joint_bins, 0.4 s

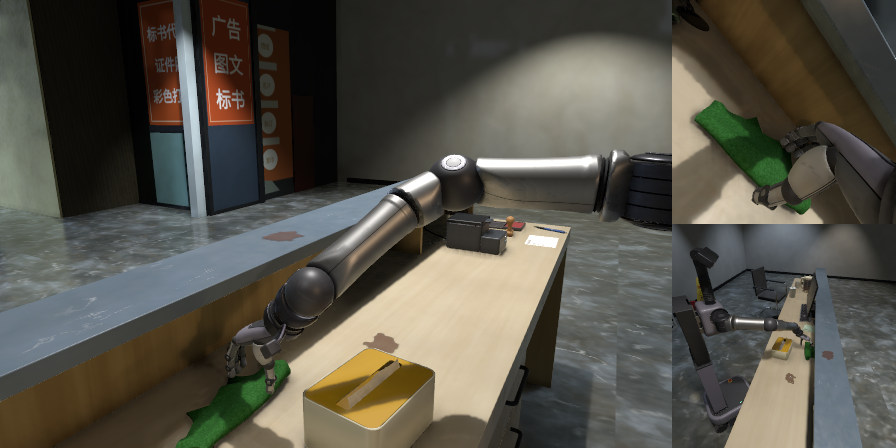R joints 94 41 54 67 58 53 -86, 637 -333 66, 5 -6 -100, 70 -71 8, 63, tips 13 2 105, 18 77 106, 3 77 105, -11 78 102. Torso joints 759. Camera 656 336 481, -23 -94 -24, -97 24 -1

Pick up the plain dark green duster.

119 121 128 110 133 119 122 198 128 128 128 128 128 128 128 128 128 128 128 128 128
